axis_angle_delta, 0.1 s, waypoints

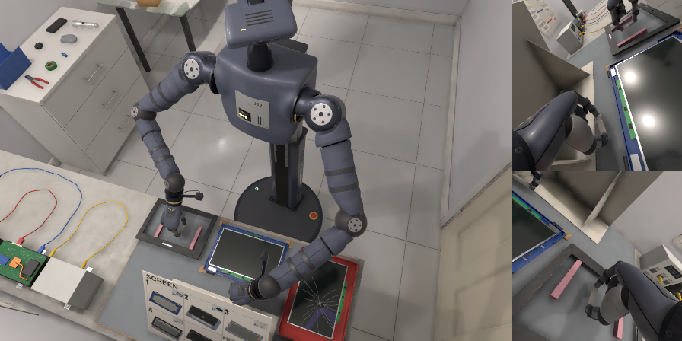R 478 -168 47, 0 0 -100, 98 22 0, 22, tips 15 20 124, 15 69 125, 6 45 63, -10 42 56, -22 41 51. L 567 181 46, 0 0 -100, -48 88 0, 21, tips 16 -22 124, 16 -71 125, 6 -45 63, -10 -42 57, -22 -40 51. Base. Camera 705 429 1283, -42 -32 -85, -50 86 -8

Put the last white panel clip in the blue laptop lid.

right position: -0.1 0.0 0.9; rotation: 0.77 0.59 -0.24 0.4; gripper: 0.8; thumb: 0.1 1.6 -0.3; index: 0.2 -1.3 -0.3; middle: 0.0 -0.1 0.1; ring: -0.1 0.2 -0.1; little: 0.0 0.0 0.0
left position: -0.1 0.1 0.9; rotation: 0.01 0.30 0.95 0.6; gripper: 0.7; thumb: 0.1 -2.0 -0.5; index: 0.2 1.7 -0.4; middle: 0.0 0.0 0.0; ring: 0.1 0.1 0.0; little: 0.1 0.1 0.1
base: 0.0 0.0 0.0
